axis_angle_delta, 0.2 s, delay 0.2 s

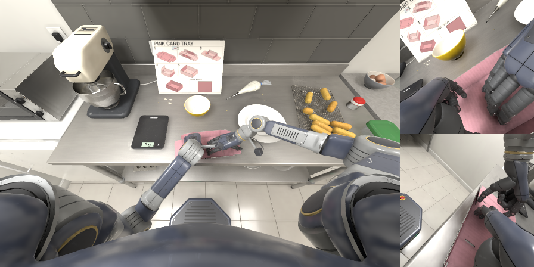R 388 -124 -4, 1 2 -100, -14 99 2, 96, tips 15 -37 105, 21 129 107, 4 130 108, -12 131 104, -31 125 83. L 400 9 22, 1 -8 -100, -99 -11 0, 47, tips 15 -5 125, 15 -91 125, 6 -44 75, -10 -40 66, -21 -39 60. Base. Head 0 58. Camera 97 -2 641, 53 0 -85, 0 -100 0

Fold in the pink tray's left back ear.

right position: 0.2 -0.4 -1.3; rotation: -0.98 0.10 -0.16 3.2; thumb: -0.1 0.6 0.5; middle: -0.4 -1.6 0.9; ring: 0.0 0.0 0.0; little: 0.0 0.0 0.0
left position: 1.3 2.9 3.9; rotation: -0.56 0.82 0.09 0.1; gripper: 4.9; thumb: 0.0 0.1 0.0; index: 0.0 0.0 0.0; middle: 0.0 0.0 0.0; ring: 0.0 0.0 0.0; little: 0.0 0.0 0.0
base: 0.0 0.0 0.0
